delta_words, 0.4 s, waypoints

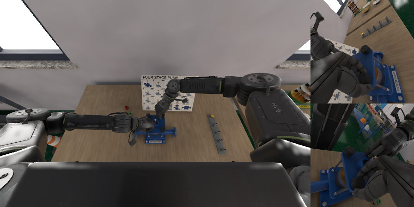R 42 563 277, 1 100 0, -72 1 -69, 21, tips 11 22 104, 20 56 105, 5 54 104, -8 34 54, -18 33 49. L -42 566 188, -1 100 0, -88 -2 -47, 21, tips 13 -23 104, 20 -57 105, 5 -57 105, -8 -34 54, -18 -33 49. Base. Head 0 57. Camera 1589, 0 84 54, 100 0 0

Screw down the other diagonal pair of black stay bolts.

R right 1 near 2 cw 50 close 16t505519494i498489497m500492497r500500497l501500498 L up 2 away 3 cw 49 tipright 1 close 16t501484495i499508498m501507498r500500497l501500498 B500500500
